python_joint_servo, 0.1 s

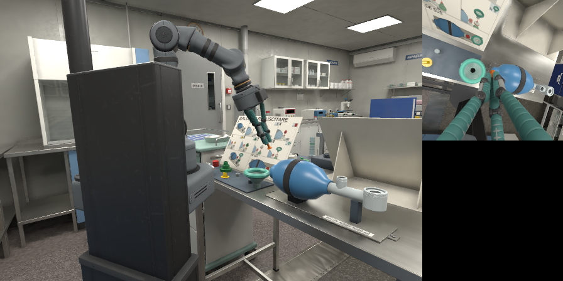R joints -34 93 -7 125 -10 45 77, 365 -202 1073, 21 -33 -92, 48 -79 39, 7. Torso joints 758. Base. Camera -453 -357 1199, 90 41 -15, 41 -91 -4
arm.servo_j([-0.586, 1.627, -0.125, 2.190, -0.182, 0.783, 1.339])
arm.gripper.move(0.007)
torso.move(0.758)
base.move(0.000, 0.000, 0.000)

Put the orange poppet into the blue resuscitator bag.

arm.servo_j([-0.488, 1.656, -0.091, 2.119, -0.201, 0.818, 1.271])
arm.gripper.move(0.004)
